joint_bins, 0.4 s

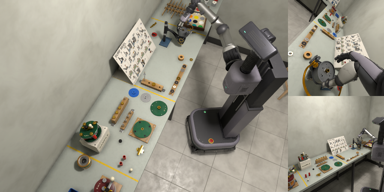R joints 144 101 73 76 -77 -103 -50, 335 -522 232, -2 1 -100, 83 56 -2, 71, tips 13 -2 104, 19 81 105, 6 82 105, -8 34 55. Torso joints 698. Base. Camera 725 806 1515, -3 -50 -87, -100 6 0

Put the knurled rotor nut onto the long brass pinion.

129 145 140 170 101 142 194 182 128 133 128 128 123 128 128 122 128 128 128 128 128 128 128 128
